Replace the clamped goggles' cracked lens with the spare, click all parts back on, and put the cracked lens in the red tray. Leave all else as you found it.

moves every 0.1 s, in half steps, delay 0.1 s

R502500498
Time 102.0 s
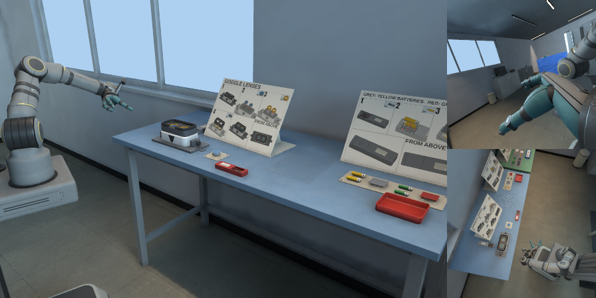C522 R403587575577535446454472416081t513490603i518589604m503590605e329550569

B504500500
B515499500
B530498500
B544498500
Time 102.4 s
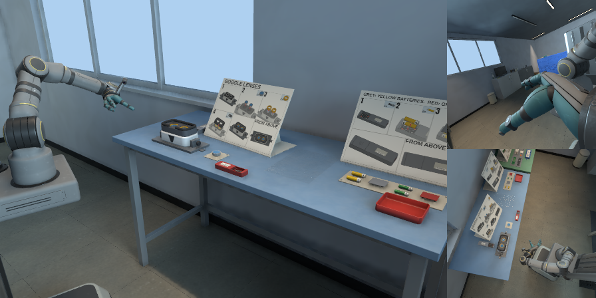C522 R408587577577535447454472416081t513490603i518589604m503590605e334551572

B554497499
B560497499
B562497499
B560497500
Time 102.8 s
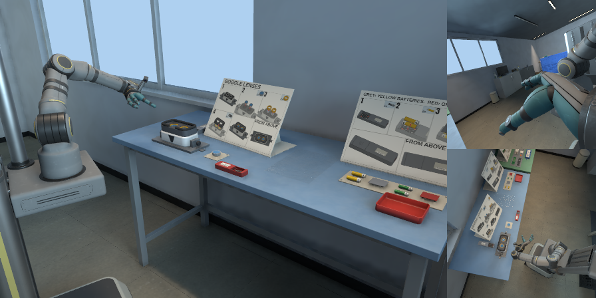C522 R429587588577535446454472416081t513490603i518589604m503590605e355550583

B553497500
B542497499
B528498499
B514499500
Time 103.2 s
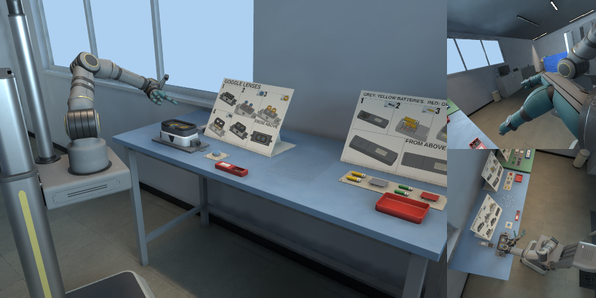C522 R446588597577535446454472416081t513490603i518589604m503590605e371551592

hold
hold
hold
hold
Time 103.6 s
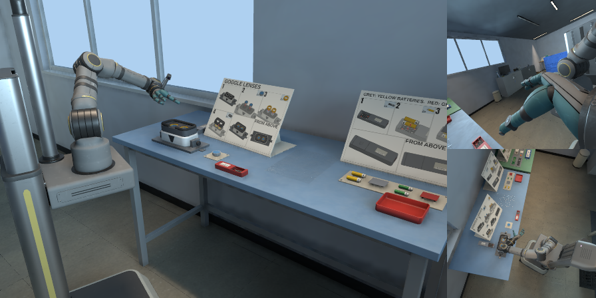C522 R446587597577535446454472416081t513490603i518589604m503590605e372551592

R518506501501488508500
R538514506503474518500
R563524511503452530500
R580532517503436538500
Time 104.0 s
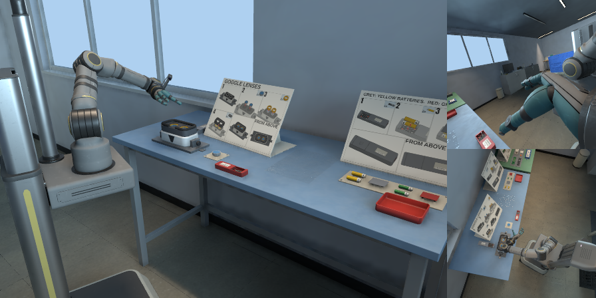C522 R451590598580542456466470411081t513490603i518589604m503590605e373548590

R587536524502422544500
R588540529498414549500e516446442
R579540537496410549500e517446436
R570540541494408548500
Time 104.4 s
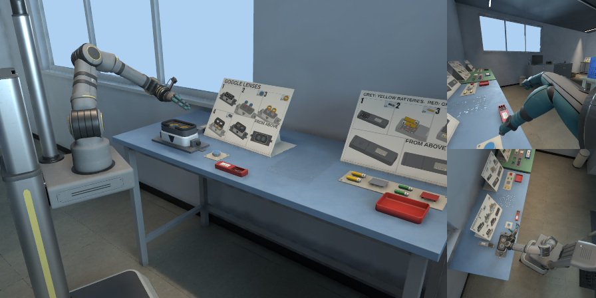C522 R465597604578563492517467407081t513490603i518589604m503590605e375540582

R556540543493406544500
R546538545493404540500
R534536545492402536500
R524534545491400532500
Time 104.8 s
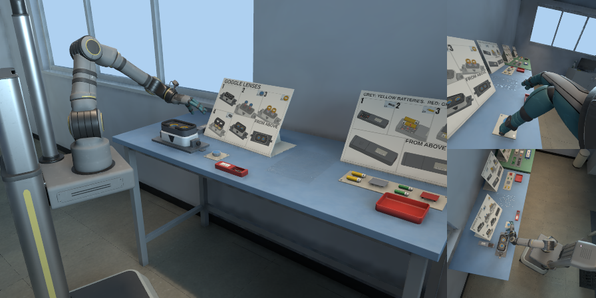C522 R473604613556579525568473432081t513490603i518589604m503590605e380533571

R511530543491400530500
R503528538492402526500
R497518529495422519500
R495512517498444513500e508496488
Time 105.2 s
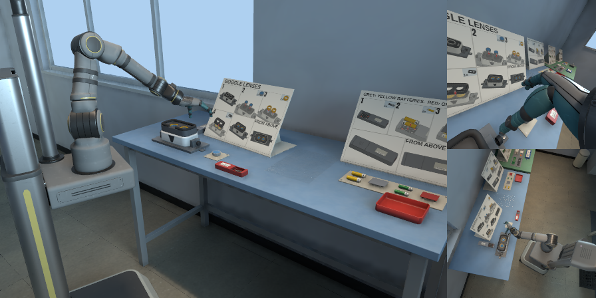C522 R473609620524587542596484478081t513490603i518589604m503590605e385530563

R496506511499464508500e504500497
R495506509501472506500e507500495
R495504509501474504500e520496484
R497504507501474504500e530494473
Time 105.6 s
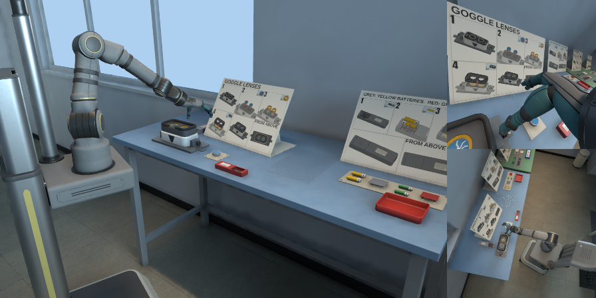C522 R472610622513588546599487497081t513490603i518589604m503590605e387529562

R495506507499474504500
R495504507499474506500e540496463
R495504505499476504500
R496498503503480504500e537498457
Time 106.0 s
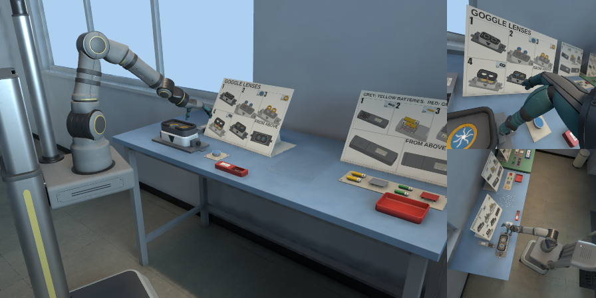C522 R471611623504589546599490510081t513490603i518589604m503590605e391529558

R494500503502480502500
R494498503502482502500
R495498505502480502500
R495498505502480502500
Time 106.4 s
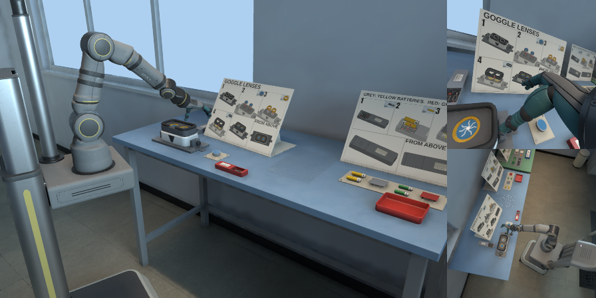C522 R469612624498589546597491521081t513490603i518589604m503590605e397529552

R495498505502482502500
R495498505503482504500
R495498505503482504500
R495500505503480504500
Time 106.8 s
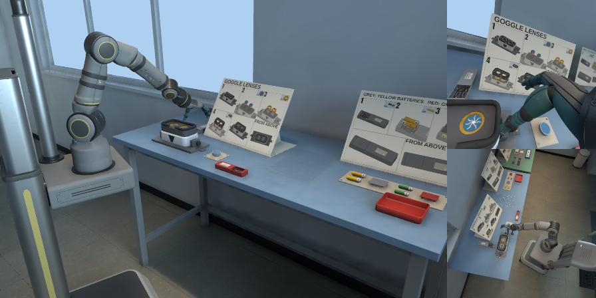C522 R468612624491588546594492532081t513490603i518589604m503590605e403530545

R495500505502478502500
R483504505503460504500e560528439
R473502507505440505500e583548417
R470500503509432507500e586558412
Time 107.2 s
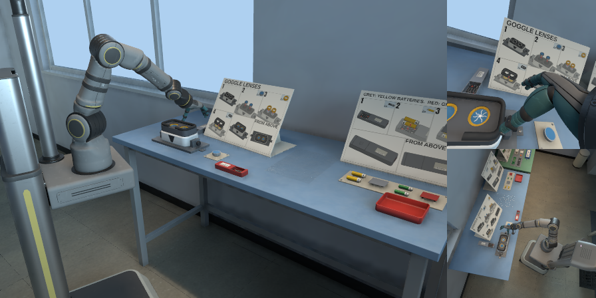C522 R465612626480587544586494551081t513490603i518589604m503590605e412534537

R474496500511440506500e571556429
R482496499509460505500e545540456
Re525524478
hold
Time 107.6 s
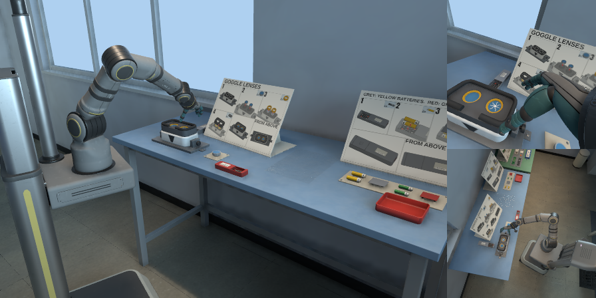C522 R461612626466585541569492572081t513490603i518589604m503590605e421541528

R500500500500498500500
R500500500
hold
Rt500499500i500501500
Rt500495498i500506497m500503498
Rt500488493i500514492m500510494
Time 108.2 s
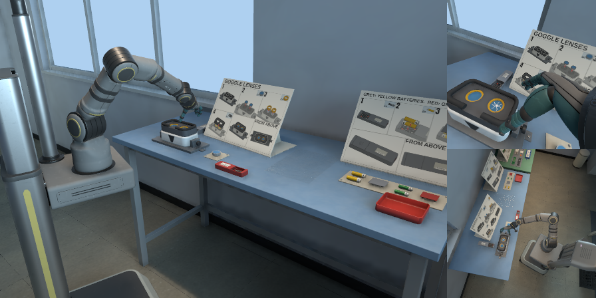C522 R460612626466585541569492572081t513489603i518589604m503590605e421541527

Rt499484489i500517489m500514491
Rt499485488i500517488m500515490
Rt499490491i500513489m500513490
Ri500509491m500508494
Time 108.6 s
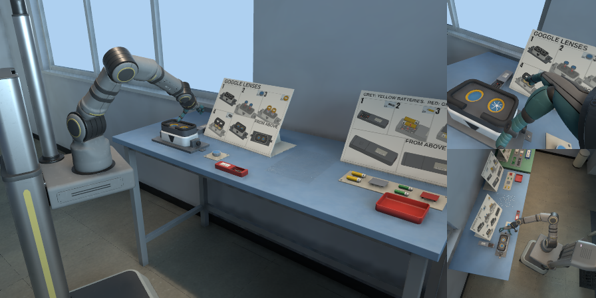C522 R460612626466585541569492572081t512472592i518605596m503605595e421541527

Rt501498498
Rt501499499i500501498
R497506505t501504504i500489508m500495504
R488518514t500509508i500487510m500489508
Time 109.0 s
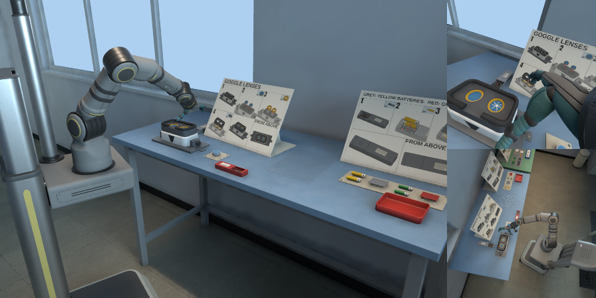C522 R460612626466585541569492572081t512469589i518611589m503610591e421541527

R476534526t500511509i500488509m500488509
R464552541i500494504m500495504
R461564545i500499501m501500500
R465568543t500501500i500493503m500497501
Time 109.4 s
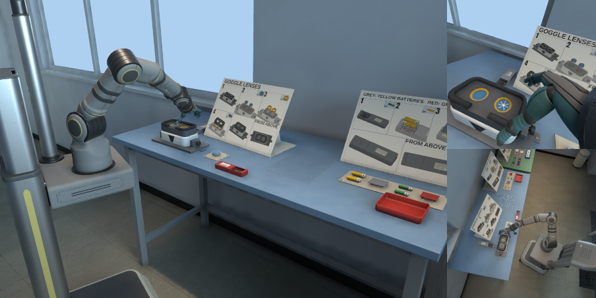C522 R456619631466585541569493572081t513480598i518598599m503600599e425544531

R472562535t500494496i500499500m500498501
R478552526t500499499m500497502
R485536517t500506503i500498501m500499500
R492520510t501520507i500488504m500494501
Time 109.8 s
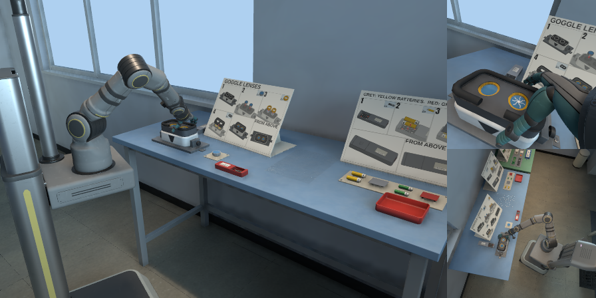C522 R451628636466585541569493572081t513480598i518596600m504598600e430548535

Rt500500501i500501499m500500501
Rt500499499i500499500m500500501
Rt500508502i500493502m500497501
Rt501528505i499482505m500490501
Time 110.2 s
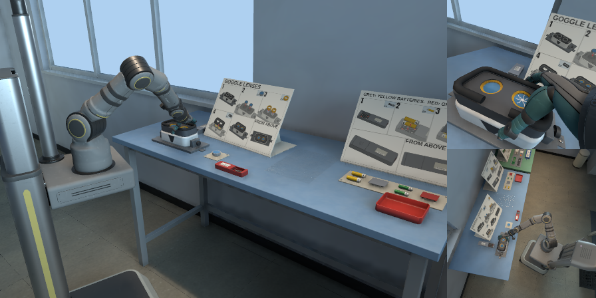C522 R451630637466585541569492572081t513485600i518593601m504596601e431549536

Rt502539504i499474505m500486502
Ri499475503
Rt502535500i499471504m500489502
Rm500489502
hold
Rt501535500
hold
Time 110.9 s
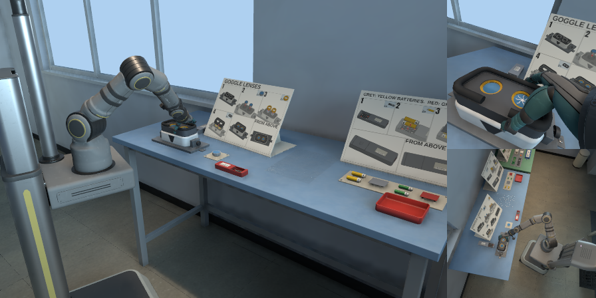C522 R451629637467585542569492572081t513493603i518589602m504589603e431549536

hold
R500494500
R500484500
R500472500
R500458500
R500454500
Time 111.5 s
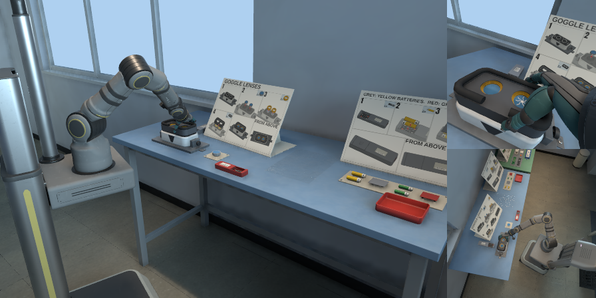C522 R451627637466585541569492572081t512494604i518590602m503590603e430547535

R502454500
R502466500i499469504m501487501
hold
hold
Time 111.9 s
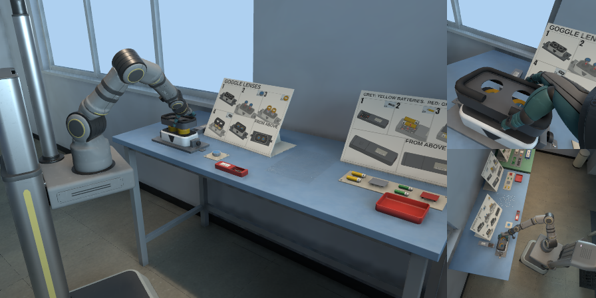C522 R451620637466585541569492572081t513495604i518592601m503591603e425543536

hold
hold
hold
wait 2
R502498498t502532499i498468504
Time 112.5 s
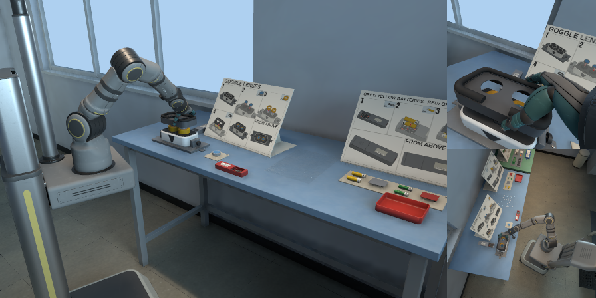C522 R451620637466585541569492572081t513495604i519591602m504591603e425543536

hold
Ri498469504m500486501
hold
Rt500531499i498466504
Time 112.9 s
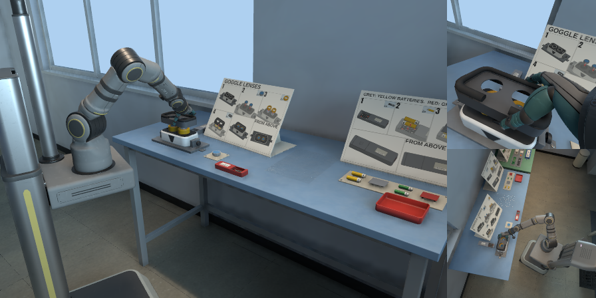C522 R451619637466585541569492572081t514495604i518591602m504590603e424542535

hold
R501498504
R497490521
R493484544
R485488578
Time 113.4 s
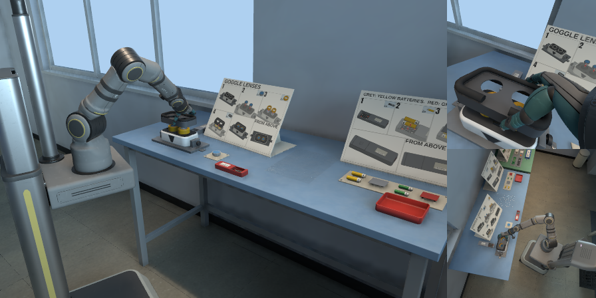C522 R451618639466585541569493572081t514495604i518591602m503590603e424542538

R480496607502500500500
R475504628t499532499i499469504m501486501
R475508638502500498500
R474510643
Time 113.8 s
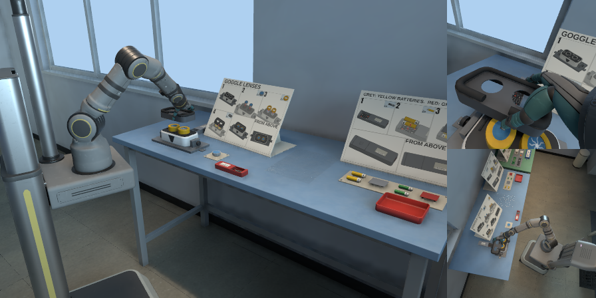C522 R447619658466584541569493572081t513495604i518592602m503591603e424543555

R472510643t499531499i499466503
R473514641
R473522639502502498500
R475546626
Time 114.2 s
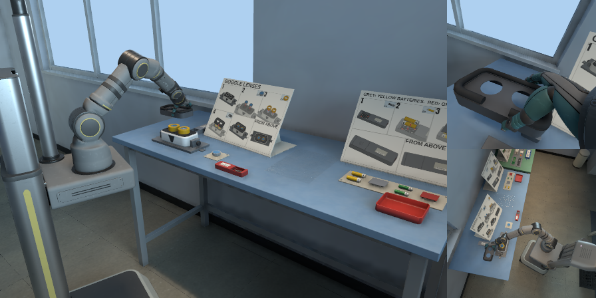C522 R443621682466585541568492572081t512494604i519590602m504590603e418550576

R478572607
R486596571502500498500
R493606540t501531500i498469504
R498594514
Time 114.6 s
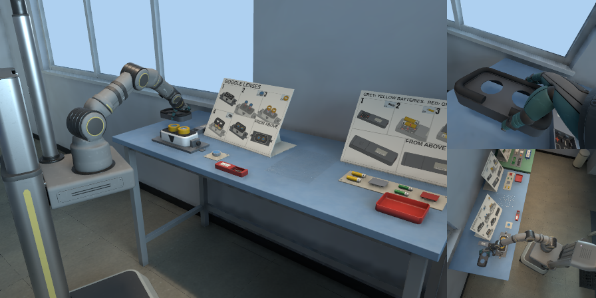C522 R440635696467585541568492573081t512495604i519591602m504591603e416564590

R501574504t501524501i498477504m501489501
R502544498t500508502i499492503m500496501
Rt500500501i500501499m500501499
Rt500500501i500502499m500502499
